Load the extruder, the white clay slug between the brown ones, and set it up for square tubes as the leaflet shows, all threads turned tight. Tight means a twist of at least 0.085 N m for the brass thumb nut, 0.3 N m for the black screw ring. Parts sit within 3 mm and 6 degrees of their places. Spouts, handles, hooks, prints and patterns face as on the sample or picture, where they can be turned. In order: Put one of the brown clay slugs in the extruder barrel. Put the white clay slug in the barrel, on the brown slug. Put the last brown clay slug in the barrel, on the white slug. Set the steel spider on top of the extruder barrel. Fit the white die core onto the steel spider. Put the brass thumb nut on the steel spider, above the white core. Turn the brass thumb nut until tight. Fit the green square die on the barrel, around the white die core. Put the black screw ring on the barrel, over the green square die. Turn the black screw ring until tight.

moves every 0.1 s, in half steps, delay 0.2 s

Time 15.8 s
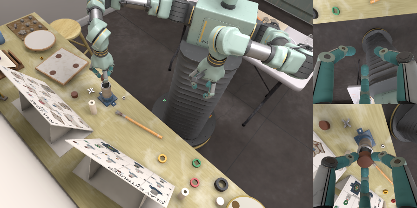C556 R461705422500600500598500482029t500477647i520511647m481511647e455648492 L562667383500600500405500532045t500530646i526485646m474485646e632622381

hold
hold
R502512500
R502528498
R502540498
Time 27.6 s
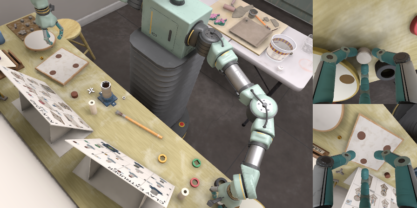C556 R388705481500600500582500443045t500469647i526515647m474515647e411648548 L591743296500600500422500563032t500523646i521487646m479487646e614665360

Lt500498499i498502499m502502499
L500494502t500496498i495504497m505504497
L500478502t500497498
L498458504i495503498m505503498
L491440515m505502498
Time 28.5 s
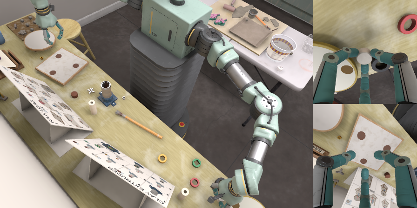C556 R388704481500600500582500443045t500469647i526515647m474515647e411648548 L588734298500600500422500563029t500522646i520489646m480488646e617662361

L408460591
L402468595
L403472597e488486495
L403476597
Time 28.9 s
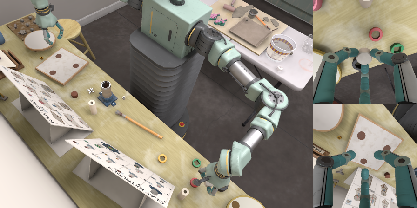C556 R388704481500600500582500443045t500469647i526515647m474515647e411648548 L572725314500600500422500563029t500522646i520489646m480488646e622659364

L403476597
L403476597
L403476597
L402476595
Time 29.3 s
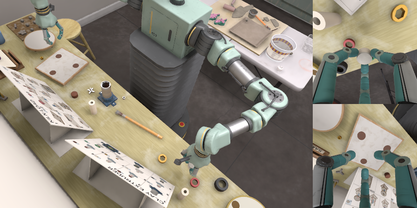C556 R388705481500600500582500443045t500469647i526515647m474515647e411648548 L555721331500600500422500563029t500522646i520489646m480488646e618657362

L402476595
L402476595
L403476597
L403476597
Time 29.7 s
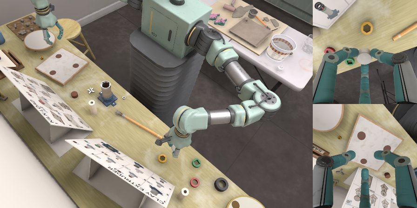C556 R388705481500600500582500443045t500469647i526515647m474515647e411648548 L537718347500600500422500563029t500522646i520489646m480488646e607655357

L403476597e394480475
L403476597
L402476595
L403476597
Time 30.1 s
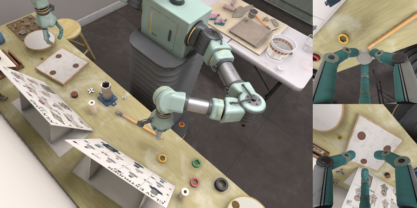C556 R388705481500600500582500443045t500469647i526515647m474515647e411648548 L520714364500600500422500563029t500522646i520489646m480488646e590652353

L404476595i495501498m504503498
L404476595
L404476595
L405476597
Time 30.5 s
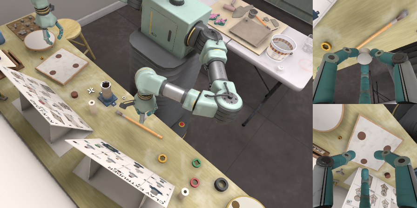C556 R388705481500600500582500443045t500469647i526515647m474515647e411648548 L503710380500600500422500563029t500522646i520488646m480489646e567649352

L405478597
L404478595
L404480595
L404482593
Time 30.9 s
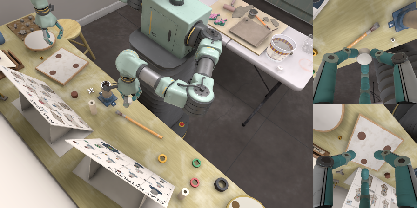C556 R388705481500600500582500443045t500469647i526515647m474515647e411648548 L486707397500600500422500563030t500522646i520488646m479489646e544647358

L408486593i496503499m505502499
L418490584
L429496571
L448498554
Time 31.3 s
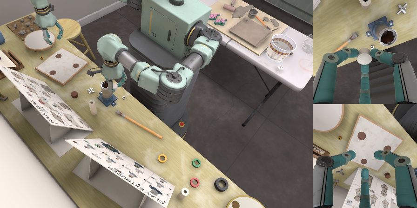C556 R388705481500600500582500443045t500469647i526515647m474515647e411648548 L469705413501600500422500563030t500522646i520488646m480488646e523645369

L464500537e456512533
L483500521
L495500508
hold
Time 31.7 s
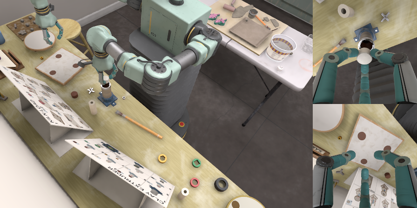C556 R388705481500600500582500443045t500469647i526515647m474515647e411648548 L461705421500600500422500563030t500522646i520488646m480488647e516646375

hold
hold
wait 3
L506498498
hold
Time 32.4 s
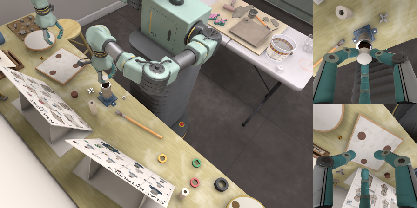C556 R388705481500600500582500443045t500469647i526515647m474515647e411648548 L461705421500600500422500563030t500522646i520488646m480488647e514647376

hold
hold
hold
L504512502
L504528502
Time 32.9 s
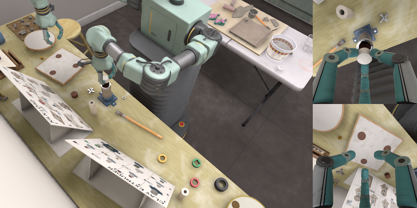C556 R388705481500600500582500443045t500469647i526515647m474515647e411648548 L461705421500600500422500563030t500522646i520488646m480488647e515647375

L504540502
L502538502
L504532502
L504522502
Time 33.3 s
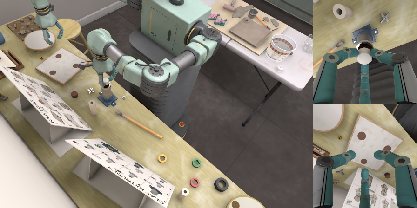C556 R388705481500600500582500443045t500469647i526515647m474515647e411648548 L461711421500600500422500563030t500522646i520488646m480488647e514651375

hold
hold
hold
L502498500t500497499i496502498m504502498
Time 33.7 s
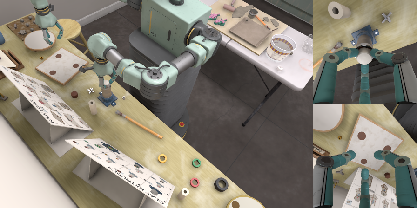C556 R388705481500600500582500443045t500469647i526515647m474515647e411648548 L461714421500600500422500563030t500522646i520488646m480488647e514653375

Lt500499500i499501500m501501500
Lt500501500i501500500m499500500
L504496500t500502500i502499500m498499500
Lt500503500i503498500m497498500
Lt500503500
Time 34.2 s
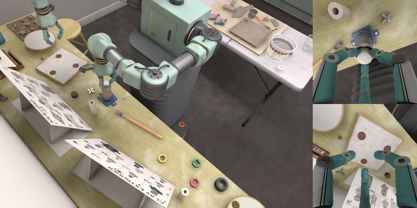C556 R388705481500600500582500443045t500469647i526515647m474515647e411648548 L461714421500600500422500563032t500523647i521488647m479488647e514653375

Lt500503500
hold
hold
Lt500501500
hold
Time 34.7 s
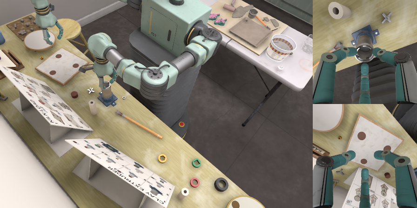C556 R388705481500600500582500443045t500469647i526515647m474515647e411648548 L461714421500600500422500563039t500527647i524486647m476486647e514653375

hold
R513502483500490500500 L508482495
R522508464500480500500 L515468489t500504500i503498500m497498500
R538518435500468500500 L536458471t500506500i506497500m494497500
R548524416500462500500 L559462452t500506500
R559530400500458500500 L581468432
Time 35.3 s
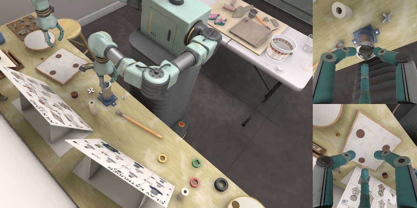C556 R390706478500600500586500449045t500469647i526515647m474515647e410648546 L462711420500600500422500563042t500529647i525485647m475486647e515651374

R563530391500456500500 L595474421
R562532389500456500500 L602480417
R563534391498456500500 L602482417
R563536393498456500500 L602486417
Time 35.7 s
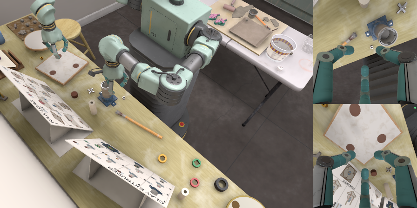C556 R400712458500600500597500476045t500469647i526515647m474515647e406648528 L478706407499600500422499563052t500534647i529483647m470483647e533646363

R563538393498456500500e500510384 L602486417e623498459
R561540394500456500500 L602486417e626500467
R557542400500456500500 L602488417
R550544414500456500500 L602488417
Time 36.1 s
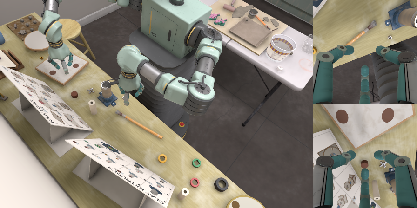C556 R411719439500600500600500502045t500469647i526515647m474515647e406650509 L495703392500600500422500563052t500534647i529483647m470483647e555645355

R541542431498456500500 L602488417
R529538452498462500500 L600486417
R518530471498470500500 L597488421
R509518487498482500500 L585488430
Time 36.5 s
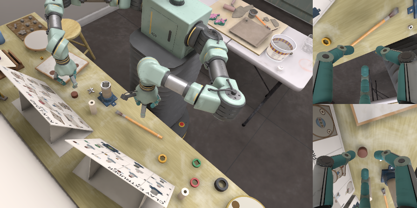C556 R418727425500600500596500528045t500469647i526515647m474515647e408654494 L513702377499600500422499563052t500534647i529483647m470483647e579645353

L572490441
L553492456
L538492471
R498498502500500500500 L521494485
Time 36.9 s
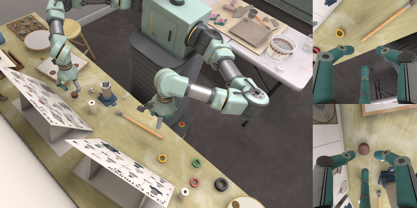C556 R419730423500600500593500536045t500469647i526515647m474515647e409655492 L525701366499600501422499563052t500534647i529483647m470483647e593645354

hold
hold
hold
hold
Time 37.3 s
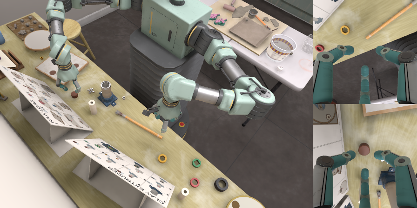C556 R419730423500600500593500536045t500469647i526515647m474515647e409655492 L529700363500600500422500563052t500534647i529483647m470483647e599646356

hold
R500498504 L498498504
R498498504 L498496506
hold
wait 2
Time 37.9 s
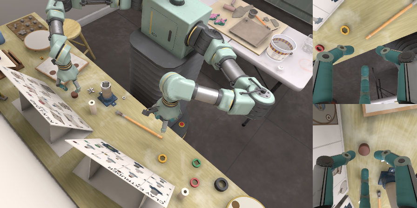C556 R419730423500600500593500536045t500469647i526515647m474515647e409655492 L528700363500600500422500563052t500534647i529483647m470483647e598646356

R500516502 L500498502
R500536502
R500554502
R500556500t500505500i495497500m504497500
R502548500t500506500m505497500
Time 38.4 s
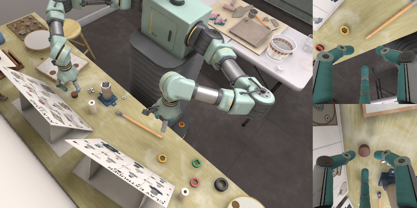C556 R419734423500600500593500536045t500469647i526515647m474515647e409658491 L528700363500600500422500563052t500534647i529483647m470483647e598646356

R502534502t500506500i495497500m505497500
R502518502t500506500i495497500m505497500
Rt500506500i495497500m505497500
Rt500503500i495497500m505497500
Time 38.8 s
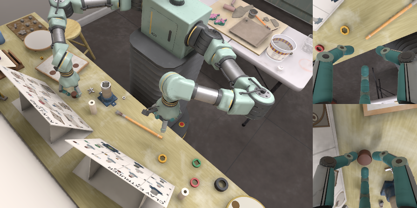C556 R419741423500600500593500536035t500475647i522513647m478513647e409662490 L528700363500600500422500563052t500534647i529483647m470483647e598646356

Rt500503498i495497498m504498498
Rt500505497i493496496m506496496
R500498502
R500482502
R502462504m506497498
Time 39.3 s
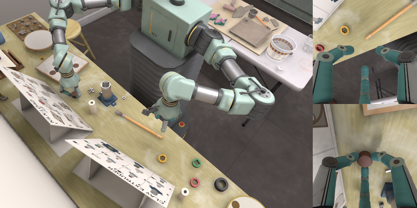C556 R419742423500600500593500536029t500477647i519511647m480511647e409663490 L528700363500600500422500563052t500534647i529483647m470483647e598646356

R510436503
R520422503
R538412499
R554408500
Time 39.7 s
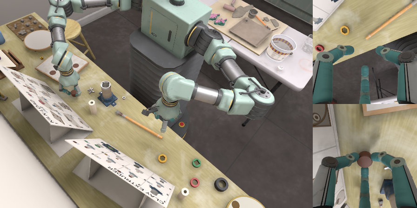C556 R420736423500600500593500536029t500477646i519512647m480511647e409658491 L528700363500600500422500563052t500534647i529483647m470483647e598646356

R574408499
R584412498
R594418497
R596424499
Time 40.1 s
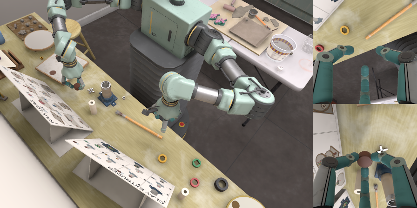C556 R429721423500600500593500536029t500478646i519512647m480511647e410649489 L528700363500600500422500563052t500534647i529483647m470483647e598646356

R598434499
R596446499
R590464498
R578478499i495495498
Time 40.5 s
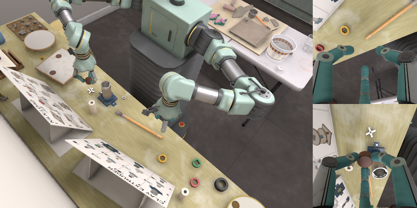C556 R444709422500600500593500536029t500478646i519512647m480511647e412643485 L528700363500600500422500563052t500534647i529483647m470483647e598646356

R562490500
R544496503
R526498502
hold
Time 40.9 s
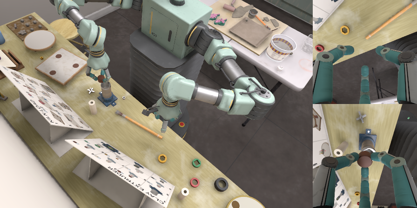C556 R458705421500600500593500536029t500477646i520511647m481511647e416640478 L528700363500600500422500563052t500534647i529483647m470483647e598646356

hold
hold
R500514504i493496497m505496498
R500530502
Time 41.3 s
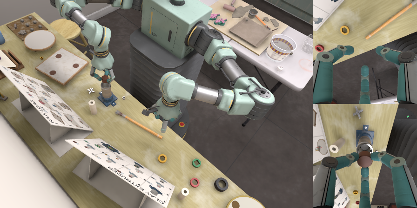C556 R461705421500600500593500536029t500477646i520511647m481512647e417641476 L528700363500600500422500563052t500534647i529483647m470483647e598646356

R500542504
R500540502
R500532504
R500524502
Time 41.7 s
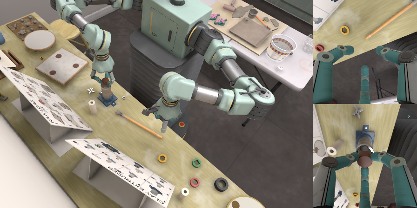C556 R461711421500600500593500536029t500477646i519511647m480511647e417645475 L528700363500600500422500563052t500534647i529483647m470483647e598646356

hold
hold
hold
hold
